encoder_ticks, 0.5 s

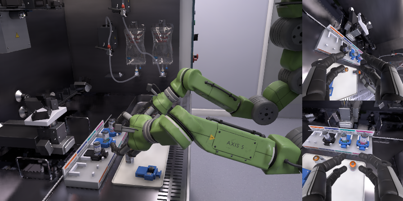R joints -10 -16 48 90 26 -86 115, 613 -101 1002, 74 14 -66, 18 -98 0, 30, tips 18 -23 147, 18 23 147, -18 23 147, -18 -23 147. L joints 10 -30 79 62 69 -77 124, 622 125 1062, 72 -55 -42, 1 -60 80, 41, tips 18 29 146, 18 -29 147, -18 -28 147, -18 29 146. Torso joints 736. Base. Camera 421 731 1401, 16 -93 -34, -99 -16 -3
1935,1862,2598,3069,2341,1065,3352,30,18,-23,147,18,23,147,-18,23,147,-18,-23,147,2165,1707,2949,2750,2836,1175,3459,41,18,29,146,18,-29,147,-18,-28,147,-18,29,146,736,0,0,2048

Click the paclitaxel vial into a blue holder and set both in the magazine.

1933,1896,2556,3021,2310,1135,3331,30,18,-23,147,18,23,147,-18,23,147,-18,-23,147,2166,1707,2950,2750,2837,1174,3459,41,18,29,146,18,-28,147,-18,-29,147,-18,28,146,736,0,0,2048
